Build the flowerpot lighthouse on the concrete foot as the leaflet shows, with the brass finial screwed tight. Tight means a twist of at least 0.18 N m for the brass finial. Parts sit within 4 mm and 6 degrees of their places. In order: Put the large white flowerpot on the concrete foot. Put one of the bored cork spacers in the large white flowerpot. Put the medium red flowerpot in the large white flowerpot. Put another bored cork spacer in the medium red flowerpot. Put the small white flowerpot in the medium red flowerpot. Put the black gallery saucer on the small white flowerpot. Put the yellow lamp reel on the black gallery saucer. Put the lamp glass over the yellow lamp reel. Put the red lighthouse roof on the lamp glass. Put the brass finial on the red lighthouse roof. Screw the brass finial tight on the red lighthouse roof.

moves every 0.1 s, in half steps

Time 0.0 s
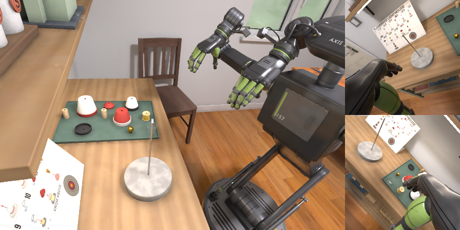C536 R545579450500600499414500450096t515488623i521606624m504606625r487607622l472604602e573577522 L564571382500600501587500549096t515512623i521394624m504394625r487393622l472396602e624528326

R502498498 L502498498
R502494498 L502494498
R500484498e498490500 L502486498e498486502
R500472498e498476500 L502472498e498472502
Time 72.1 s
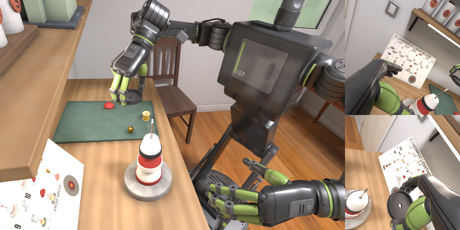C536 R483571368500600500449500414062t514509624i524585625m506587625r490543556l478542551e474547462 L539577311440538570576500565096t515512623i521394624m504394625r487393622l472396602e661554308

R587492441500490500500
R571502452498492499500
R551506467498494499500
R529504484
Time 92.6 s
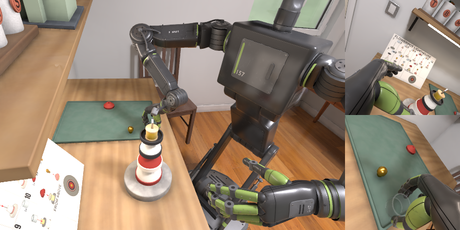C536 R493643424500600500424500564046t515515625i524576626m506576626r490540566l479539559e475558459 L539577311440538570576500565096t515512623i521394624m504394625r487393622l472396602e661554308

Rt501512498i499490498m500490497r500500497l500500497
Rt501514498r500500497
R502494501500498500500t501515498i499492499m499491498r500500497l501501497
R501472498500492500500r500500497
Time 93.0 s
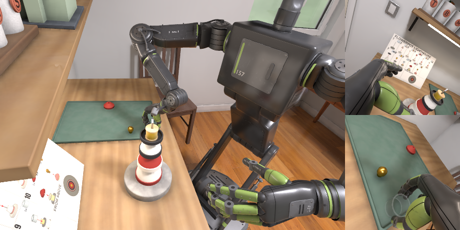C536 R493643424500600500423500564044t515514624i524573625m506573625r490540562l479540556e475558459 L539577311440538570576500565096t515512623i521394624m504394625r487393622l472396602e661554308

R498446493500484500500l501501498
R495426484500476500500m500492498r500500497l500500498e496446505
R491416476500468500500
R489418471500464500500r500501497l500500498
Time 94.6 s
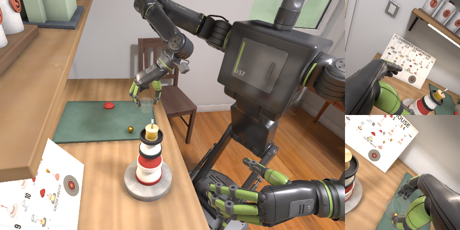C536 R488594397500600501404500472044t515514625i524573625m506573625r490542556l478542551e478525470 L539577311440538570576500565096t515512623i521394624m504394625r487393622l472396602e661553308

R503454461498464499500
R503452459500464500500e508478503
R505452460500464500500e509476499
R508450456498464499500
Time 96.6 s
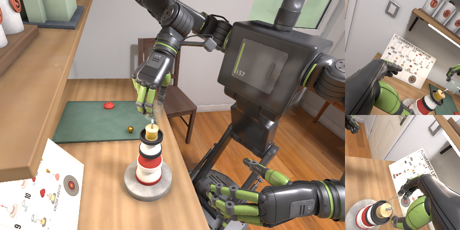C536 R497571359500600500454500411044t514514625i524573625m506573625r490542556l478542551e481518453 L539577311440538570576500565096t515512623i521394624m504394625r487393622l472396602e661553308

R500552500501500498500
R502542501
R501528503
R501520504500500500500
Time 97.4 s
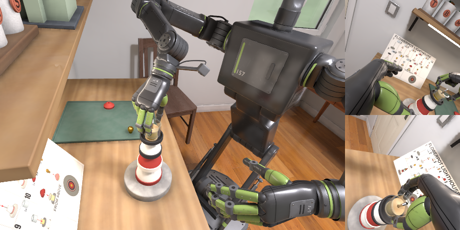C536 R497588358501600501454501411044t514514625i524573625m506573625r490542556l478542551e479525450 L539577311440538570576500565096t515512623i521394624m504394625r487393622l472396602e661553308

R501524503
R501514503
hold
hold
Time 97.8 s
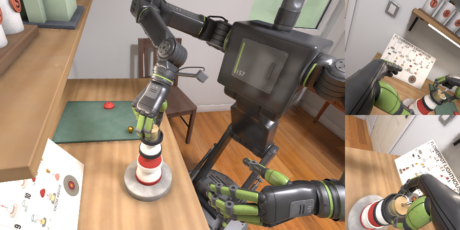C536 R497592358501600500454501411044t514514625i524573625m506573625r490542556l478542551e478527449 L539577311440538570576500565096t515512623i521394624m504394625r487393622l472396602e661553308

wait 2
Rt500508499i500496499m500496499
R501500504t500501500i500500501m500499500
R501496504t500498500i500502500m500502500
R499492504t500496500i500504500m500504500
R499482504t500491500i500513500m500513500r500499502l500499502
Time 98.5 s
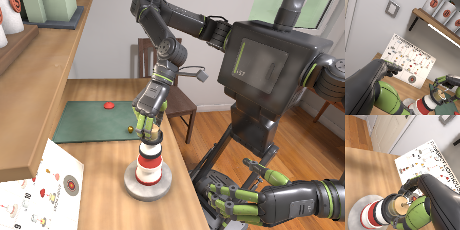C536 R497591358501600501454501411049t514511625i524575626m506575625r490542556l478542551e478526449 L539577311440538570576500565096t515512623i521394624m504394625r487393622l472396602e661553308

R499468504t501489500i500515500m500515500r500498506l500499504
R497450508500502500500t501495500i500510500m500511500r500500505l500499503
R492440516500506500500r500500503l501498503
R475448542500510500500t500502500m500501500r500500502l501499503e504474544
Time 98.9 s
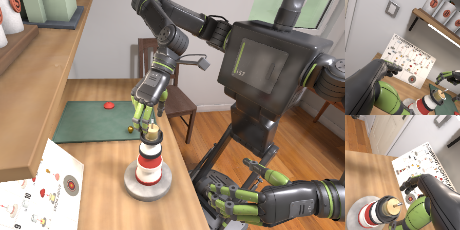C536 R496582359501600501452501412071t515503625i524589626m506589626r490541561l478540555e479522452 L539577311440538570576500565096t515512623i521394624m504394625r487393622l472396602e661553308

R459466571500512500500r500500502l501499504
R450496586500516500500r500500502l500500503
R448522592500518500500r500500502
R448536590502518501500r500500502
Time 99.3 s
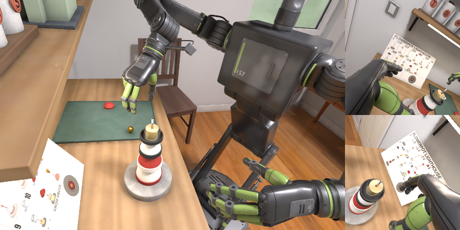C536 R486580376501600500442501418070t515505625i524589626m506589626r490541564l478539559e478523470 L539577311440538570576500565096t515512623i521394624m504394625r487393622l472396602e661553308

R452542587502520501500r500500502
R452546587500520500500e511534580
R454544588500522500500
R453542590502522501500l501500500
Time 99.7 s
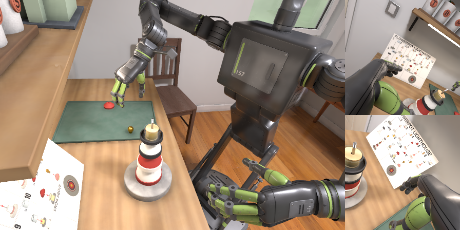C536 R475590395501600500430501429070t515505625i524589626m506589626r490541566l478539559e481531488 L539577311440538570576500565096t515512623i521394624m504394625r487393622l472396602e661554308

R451544589502522501500
R452544587499524502500
R454544586499524502500
R454542588502524501500
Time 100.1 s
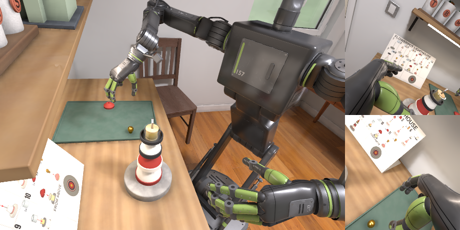C536 R464600413500600500419500442070t515505625i524589626m506589626r490541566l479539559e487540504 L539577311440538570576500565096t515512623i521394624m504394625r487393622l472396602e661554308

R451540589502522501500
R451540589500522500500
R451538589500522500500
R453538590501522503500
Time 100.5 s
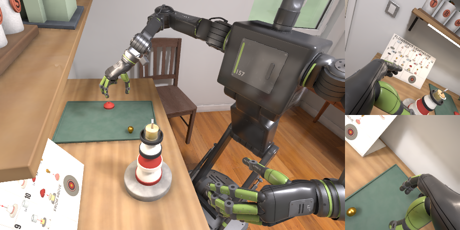C536 R452609432501600500410501457070t515505625i524589626m506589626r490541566l479539559e496547516 L539577311440538570576500565096t515512623i521394624m504394625r487393622l472396602e661554308

R452538587501520503500
R452540587500518500500
R454540586500518500500
R458548581501516503500
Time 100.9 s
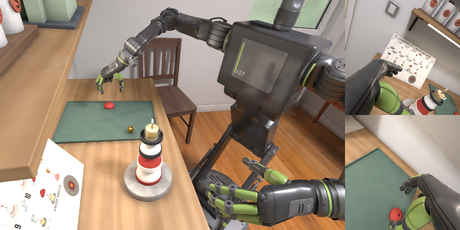C536 R443617449501600500405500469070t515505625i524589626m506589626r490541566l479539559e502550523 L539577311440538570576500565096t515512623i521394624m504394625r487393622l472396602e661554308

R462556574501514503500
R475556551500510500500
R489550526500506500500
R497528508
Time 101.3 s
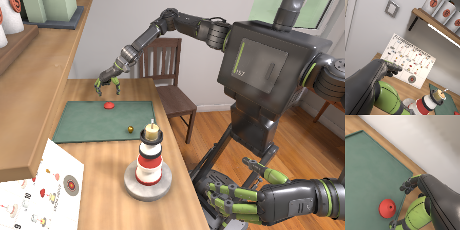C536 R435631462500600500402500478070t515505625i524589626m506589626r490541566l479539559e502550522 L539577311440538570576500565096t515512623i521394624m504394625r487393622l472396602e661554308

hold
hold
hold
hold
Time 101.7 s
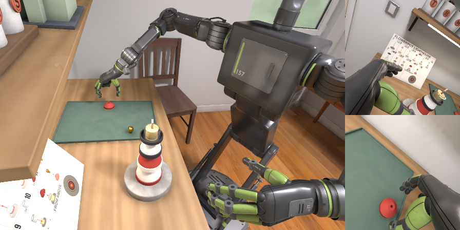C536 R435632462500600500402500478070t515505625i524589626m506589626r490541566l479539559e502550522 L539577311440538570576500565096t515512623i521394624m504394625r487393622l472396602e661554308

hold
R503498499
hold
hold
hold
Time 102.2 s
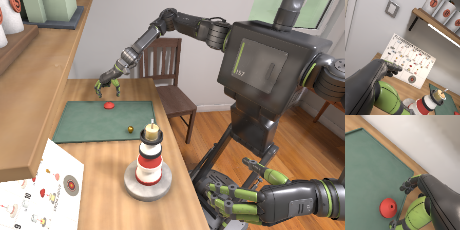C536 R435632462500600500402500478070t515505625i524589626m506589626r490541566l479539559e502550522 L539577311440538570576500565096t515512623i521394624m504394625r487393622l472396602e661554308

R502510501
R500524500
R500538500
R500546500
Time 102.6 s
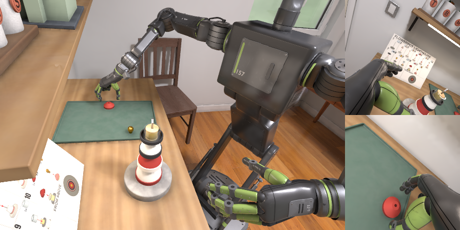C536 R435639462500600500402500478070t515505625i524589626m506589626r490541566l479539559e499550519 L539577311440538570576500565096t515512623i521394624m504394625r487393622l472396602e661554308

R500546500
R502542501
R502530501
R502518501
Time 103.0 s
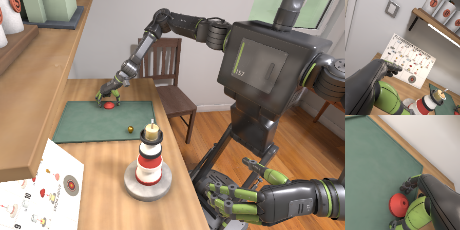C536 R434647462500600500402500478070t515505625i524589626m506589626r490541566l479539559e495551515 L539577311440538570576500565096t515512623i521394624m504394625r487393622l472396602e661554308

R502506501
hold
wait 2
Rt500504500i500497500m500495500
R502500501
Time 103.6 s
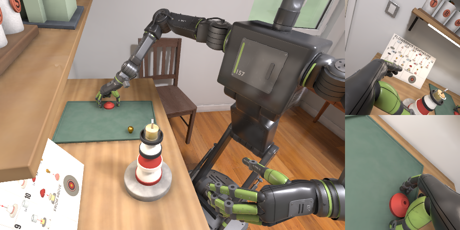C536 R434648462500600500402500479066t515506625i524588626m506587625r490541566l479539559e494551514 L539577311440538570576500565096t515512623i521394624m504394625r487393622l472396602e661554308

Rt500504500m500495500
Rt500504500i500497500m500495500
Rm500495500
Rt500504500i500497500m500495500
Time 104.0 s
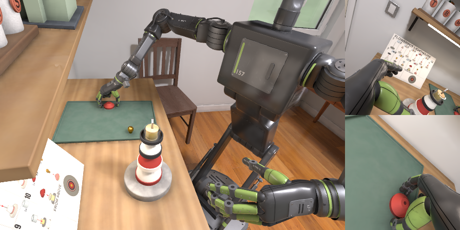C536 R434648462500600500402500479059t515510625i524586626m506582625r490541566l479539559e494551514 L539577311440538570576500565096t515512623i521394624m504394625r487393622l472396602e661554308

Rt500504500i500496500m500495500
Rm500495500
Rt500504500i500496500m500495500
Rt500504500i500496500m500495500
Rt500499500i500496500m501500500
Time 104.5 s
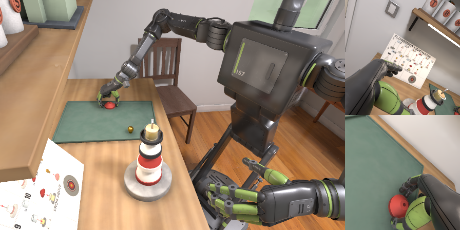C536 R434648462500600500402500479053t515512625i524584626m506577626r490541566l479539559e494551514 L539577311440538570576500565096t515512623i521394624m504394625r487393622l472396602e661554308

Ri500495500
Ri500495500
hold
Ri500495500
Ri500495500
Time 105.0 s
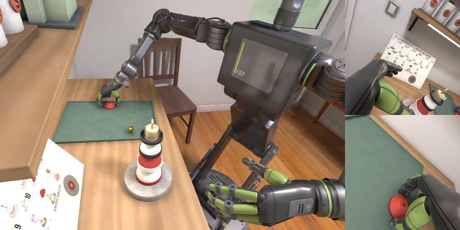C536 R434648462500600500402499479052t515511625i524579626m507577626r490541566l479539559e494551514 L539577311440538570576500565096t515512623i521394624m504394625r487393622l472396602e661554308

Ri500494500
Ri500494500
Ri500494500
Ri500493500
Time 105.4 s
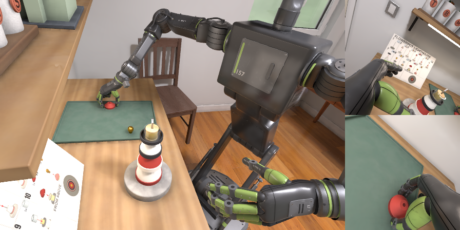C536 R434647462499600500402499479051t515511625i524575626m507577626r490541566l479539559e494551514 L539577311440538570576500565096t515512623i521394624m504394625r487393622l472396602e661554308

Ri499493500
Rt500503499i499497499m499498499
Rt500509499i499495498m499496499r500500499l500500499
Rt501514499i499494498m499494499r500500497l500500497
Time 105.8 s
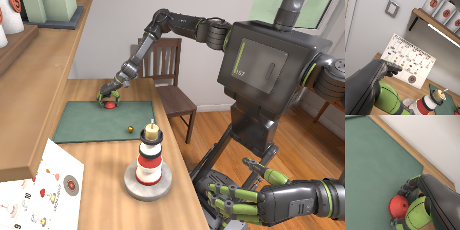C536 R434648462500600500402499479048t515512624i524573626m506576625r490541566l479539559e494551514 L539577311440538570576500565096t515512623i521394624m504394625r487393622l472396602e661554308

Rt501514499i499492499m500494499l501500497
Rt501514499i499491499m500493499r500500497
Rr500500497l501501498
Rl500500498
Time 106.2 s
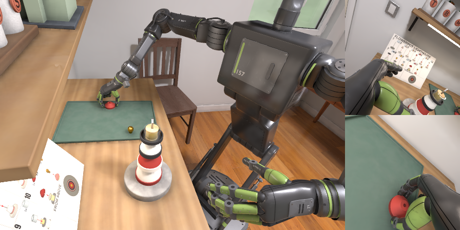C536 R434648462500600500402500478046t515513624i524573626m506575625r490541562l479539556e494551514 L539577311440538570576500565096t515512623i521394624m504394625r487393622l472396602e661554308

Rr500500497l500500498
Rl500500498
Rr500501497l500501498
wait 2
Rr500501498l500501499
hold
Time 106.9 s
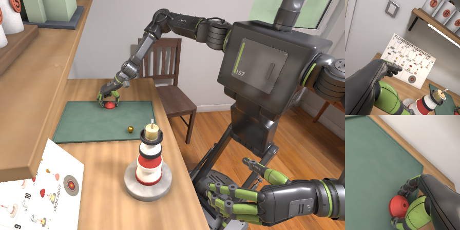C536 R434648462500600500402499479046t515513624i524572626m506575625r490542557l478541552e494551514 L539577311440538570576500565096t515512623i521394624m504394625r487393622l472396602e661554308

hold
R504486501
R504460499500496500500
R505430491500492500500
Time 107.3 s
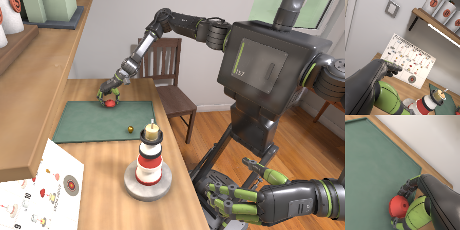C536 R434642462500600500403500477046t515513624i524572626m506575625r490542556l478541552e496550517 L539577311440538570576500565096t515512623i521394624m504394625r487393622l472396602e661554308

R510408482500490500500
R519402468500488500500
R527404456500486500500
R531412447500484500500
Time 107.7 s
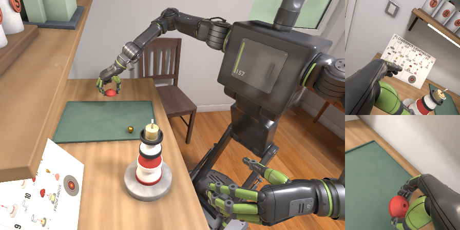C536 R439622454499600500406499467046t515513624i524572626m506575625r490542556l478541552e503549523 L539577311440538570576500565096t515512623i521394624m504394625r487393622l472396602e661554308

R536418438500482500500
R542428432501482498500
R544432426499482497500
R545436422498480499500
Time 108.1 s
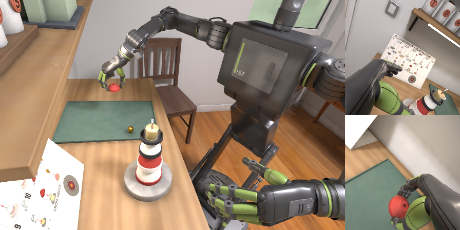C536 R448606439500600500411500454046t515513624i524572626m506575625r490542556l478541552e501548521 L539577311440538570576500565096t515512623i521394624m504394625r487393622l472396602e661554308

R548440421500480500500
R548444421500480500500
R548446419498478499500
R550448420498478499500
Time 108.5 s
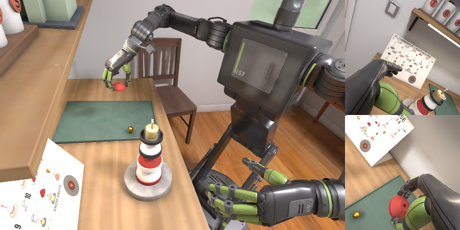C536 R459595422499600500420499440046t515513624i524572626m506575625r490542556l478541552e493546514 L539577311440538570576500565096t515512623i521394624m504394625r487393622l472396602e661554308

R550450420500478500500
R551452418500478500500
R552452416500478500500
R552454416498480499500
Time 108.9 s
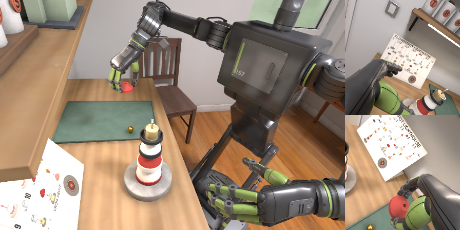C536 R470585404499600500431500428046t515513624i524572626m506575625r490542556l478541552e485541500 L539577311440538570576500565096t515512623i521394624m504394625r487393622l472396602e661554308

R552456416498480499500e467466421
R552458416500480500500e471464416
R554460415500480500500t500514499m500493498r499501499l500501499e476464414
R554464415498482499500
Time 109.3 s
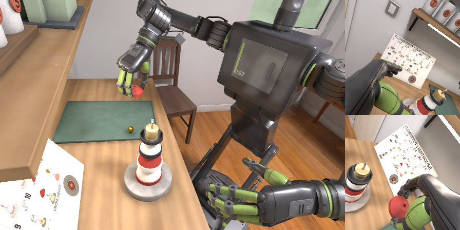C536 R481576385499600500443500418046t515512625i524572626m506574625r490543556l478542551e478534482 L539577311440538570576500565096t515512623i521394624m504394625r487393622l472396602e661554308

R554466415498484499500
R555472413498486499500
R555482413500488500500
R549492424500490500500
